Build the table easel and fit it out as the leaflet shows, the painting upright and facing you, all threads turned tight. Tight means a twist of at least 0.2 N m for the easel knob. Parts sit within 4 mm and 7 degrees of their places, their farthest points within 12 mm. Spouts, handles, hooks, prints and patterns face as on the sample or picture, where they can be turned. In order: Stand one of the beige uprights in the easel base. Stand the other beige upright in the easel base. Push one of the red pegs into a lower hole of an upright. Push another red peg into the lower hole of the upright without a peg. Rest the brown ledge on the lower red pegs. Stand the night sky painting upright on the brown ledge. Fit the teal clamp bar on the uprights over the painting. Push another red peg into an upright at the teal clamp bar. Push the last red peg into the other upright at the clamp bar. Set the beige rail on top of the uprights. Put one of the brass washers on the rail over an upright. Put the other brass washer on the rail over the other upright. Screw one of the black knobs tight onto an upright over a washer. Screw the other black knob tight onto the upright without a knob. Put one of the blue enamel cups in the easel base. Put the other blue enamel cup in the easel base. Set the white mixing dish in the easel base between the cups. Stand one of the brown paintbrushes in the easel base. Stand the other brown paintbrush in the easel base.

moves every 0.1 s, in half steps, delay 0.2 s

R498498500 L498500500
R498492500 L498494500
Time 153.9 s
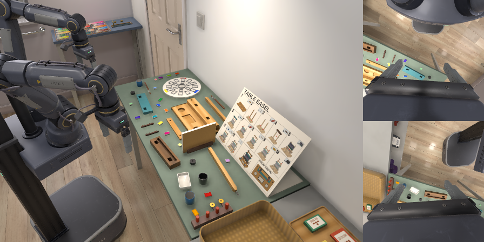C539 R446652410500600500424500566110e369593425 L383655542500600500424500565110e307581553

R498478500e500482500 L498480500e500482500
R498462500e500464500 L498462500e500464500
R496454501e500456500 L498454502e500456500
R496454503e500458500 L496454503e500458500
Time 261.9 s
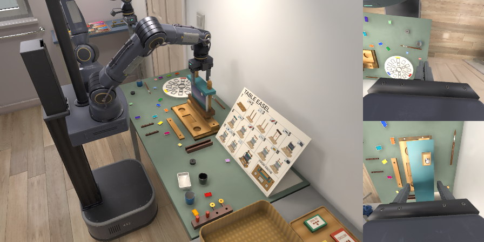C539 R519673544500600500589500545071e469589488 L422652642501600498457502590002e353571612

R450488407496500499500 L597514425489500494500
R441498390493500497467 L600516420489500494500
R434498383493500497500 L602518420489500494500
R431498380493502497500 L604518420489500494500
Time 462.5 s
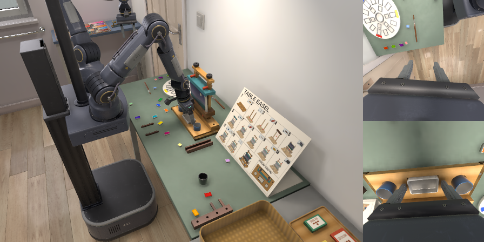C539 R504725537517598508457500590093e472594515 L416652646501600500402501482054e344576619

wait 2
R496482499500500500460 L498498498500508500500
R492466499500502500460 L498498498500520500500
R481452507500506502460 L498498498500534500500
R471450519501514508500 L498498498500546500500
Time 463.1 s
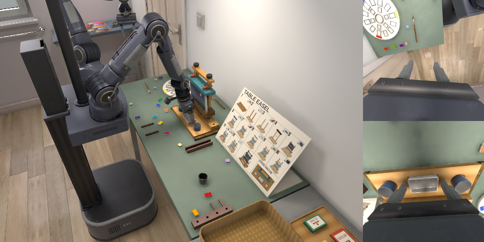C539 R503723537517598508457500590093e471593514 L416651646501600500401501486054e344576619

R453460546501528518460 L498498498502554500500
R435470574500542526460 L498500498502560500500e494508513
R426474589499550531469 L498500500500560500500
R423474596499552533500 L500500500500562500500
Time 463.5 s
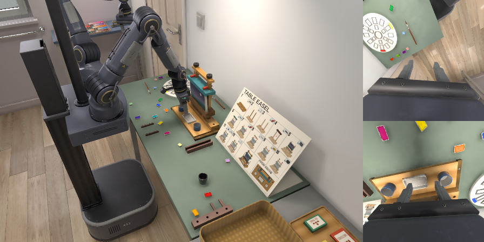C539 R496714544509599506472497596053e465587512 L416651646501600500402501521054e343576619

R421476596502552534500 L500498498502560500500
R419478599504554534500 L497498496502562500500e491512518
R421484598505552532500 L497498496500560500500
R423490600509552531500 L498498498500560500500
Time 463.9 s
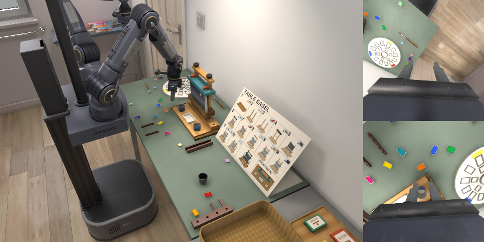C539 R477708567485599507517495598028e461587523 L416651646501600500425500566054e341578623

R424498602513554530500 L498498498500562500500e493516521
R424504604517554528500 L500498498500562500500
R426510604521552527500 L498498498502560500500e492520528
R432516603524552524500 L497498496502560500500
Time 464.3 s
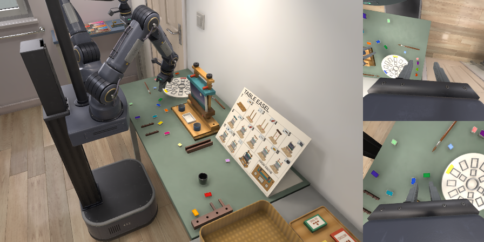C539 R462707586471593521550496587028e461590528 L416652646501600499457501590054e340581626

R432520603526554522500 L499500496500560500500
R434522600526554522500 L499498496500560500500e495524529
R444518590523548518500 L500498498502556500500
R452516577519542515500 L498498498502550500500
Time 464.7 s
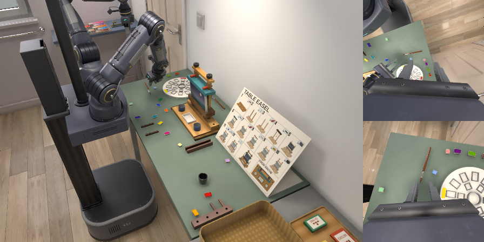C539 R445712612469580551582496557028e469602535 L416652646501600500505500600054e338586633

R468510550514528510500 L497498496500534500500
R482506527511518506500 L497498496500520500500
R494502513507510503500 L499498496502510500500e502508510
R497500505
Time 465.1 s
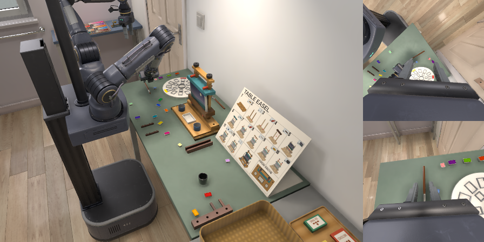C539 R438714623474573564593500538028e476614537 L415652646501600499531500595054e337589637

R496498503502502500500 L497498496500502500500
hold
hold
L500498498
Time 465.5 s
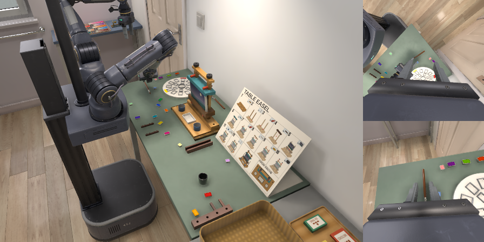C539 R437714625476571566594500534028e479619536 L415652646501600500535500594054e337591638

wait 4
L499498494
hold
L499498494
hold
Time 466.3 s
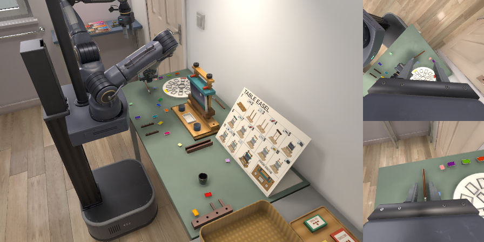C539 R437714625476571566594500534028e479619536 L416651646501600500534500594054e337591638

hold
hold
R498510500
R497524505
R495538509
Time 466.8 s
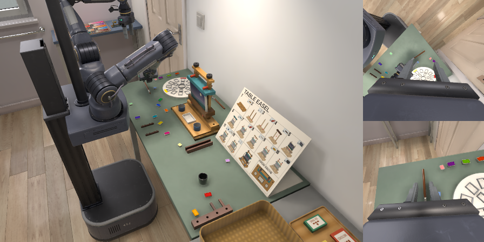C539 R437714625476571566594500534028e479620536 L416651646501600500534500594054e337590638

R496548511
R496546511
R495540509
R497528505
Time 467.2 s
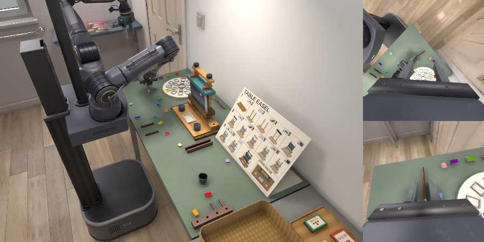C539 R436722627476571566594500534028e480628539 L416651646501600500534500594054e337590638

R498518502
R498508500
hold
hold
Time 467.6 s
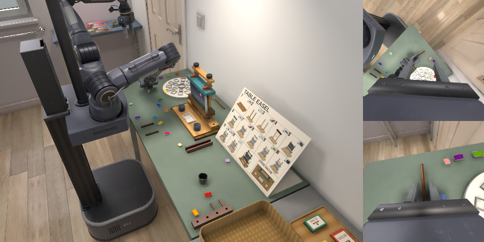C539 R436729629476571566594500534028e481635541 L416651646501600500534500594054e337590638

R500498498500500500472
hold
hold
hold
hold
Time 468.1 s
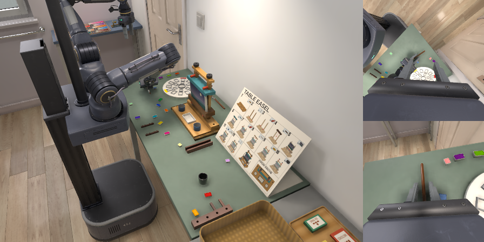C539 R436729629476571566594500534012e481635541 L416651646501600500534500594054e337590638

hold
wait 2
R500482498
R504464497501500496500
R519454495499502484500
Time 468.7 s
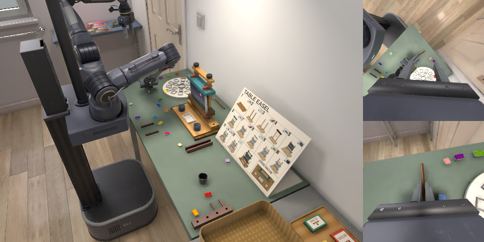C539 R436729629476571566594500534008e481635541 L416651646501600500534500594054e337590638

R541456489497504470500e460412513
R562460484494504454500
R575464473490506443500
R579464461484506440500
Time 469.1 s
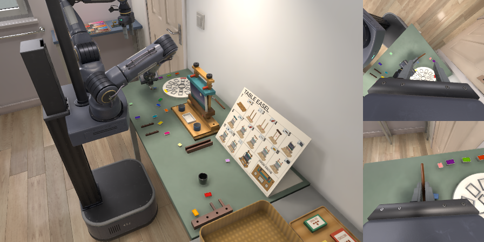C539 R442720628488574566593486533008e473617543 L416651646501600500534500594054e337591638

R579460450478506439500
R580458442472504442500
R580456434465504447500
R580460430460504454500e351450531
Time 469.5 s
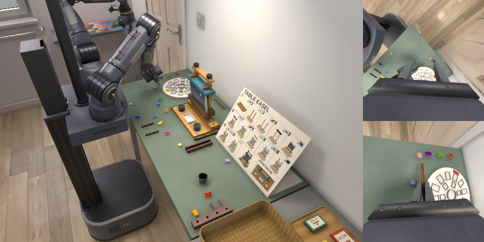C539 R456714621519579558583455533008e457601547 L416651646501600500534500594054e337590638

R576460435461504460500e392472520
R573466437460502466500e458488503
R574472435455502471500
R578476430450502478500
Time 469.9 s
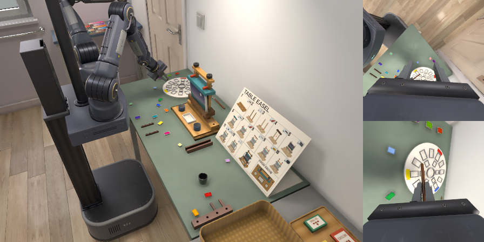C539 R475704607551579534564439547008e429589551 L415651646501600500534500594054e337590638

R581474428444502483500
R581474424439502488500
R575476425436500494500
R563476431438500502500
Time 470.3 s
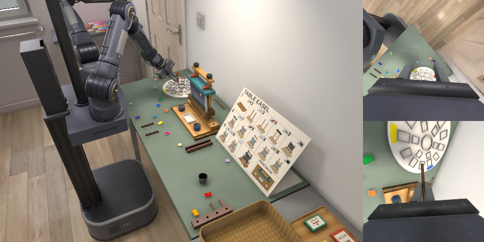C539 R490699595562578508556448565008e436589549 L416651646501600500534500594054e337590638

R552474435441500510500
R537482443449500513500
R522506460465500510500e519528515
R511526478481500505500
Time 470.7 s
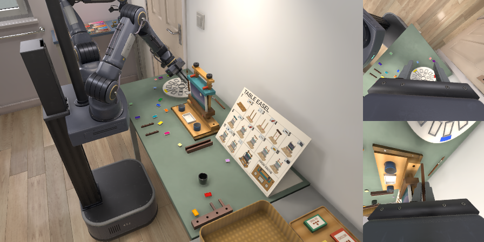C539 R505693578561573469556488582008e449594547 L416651646501600500534500594054e337590638

R504528489
R501522496
R499514496
R500508498
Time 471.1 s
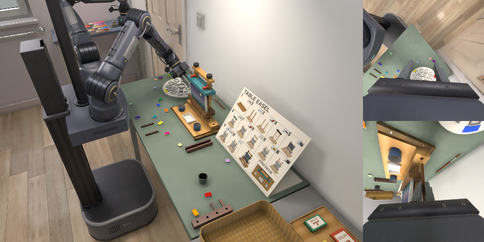C539 R508698575558571460557500582008e450599551 L416651646501600500534500594054e337591638

hold
hold
hold
hold
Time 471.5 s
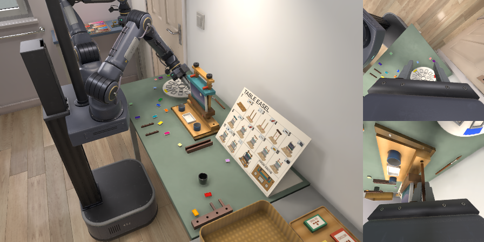C539 R508700575558571460557500582008e450600551 L416651646501600500534500594054e337591638

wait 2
R499502496
R499506496498500498500
R497508496
R498508498
R500510498
R500510498
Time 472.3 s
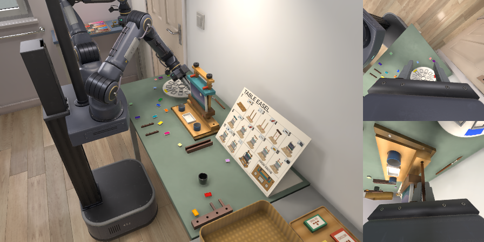C539 R507701574559570459557500582008e450601552 L416651646501600500534500594054e337591638

R500510498
R498508498
R497510496
R499510496
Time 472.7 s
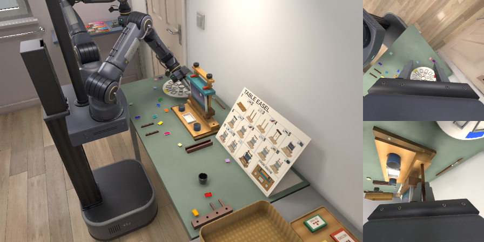C539 R508703575559570459557500582008e451602553 L416651646501600500534500594054e337591638

R500510498
R500508498
R500510498
R500510498
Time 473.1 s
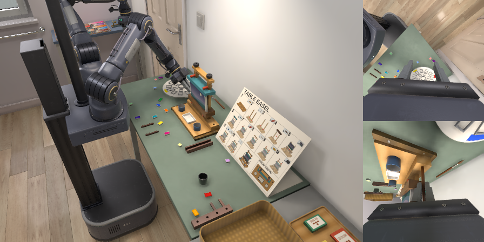C539 R507706574559570459557500582008e451604554 L416651646501600500534500594054e337591638

R500510498
R500508498
R497508496
R497508496
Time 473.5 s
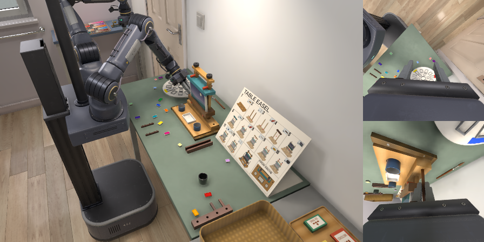C539 R508708575559570459557500582008e452605555 L416651646501600500534500594054e337591638

R500510498
R500510498
R500508498
hold
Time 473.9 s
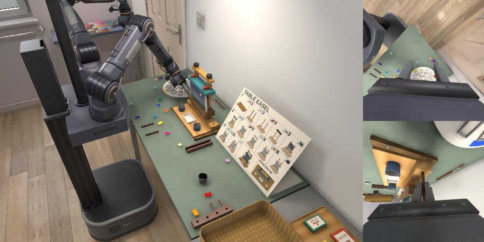C539 R508710575559570459557500582008e452607556 L416651646501600500534500594054e337591638

R500498498
hold
R499498496
hold
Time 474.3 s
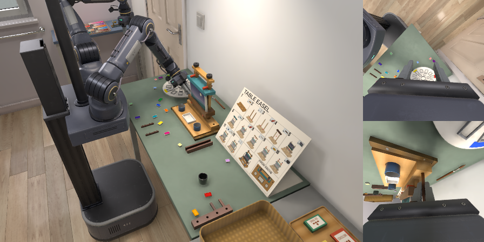C539 R508711575559570459557500582008e452607556 L416652646501600500534500594054e337591638

hold
hold
R498500498500500500516
hold
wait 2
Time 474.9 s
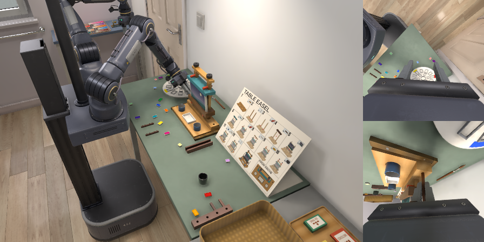C539 R507711575559570459557501582008e452607556 L416651646501600500534500594054e337591638

hold
hold
hold
hold
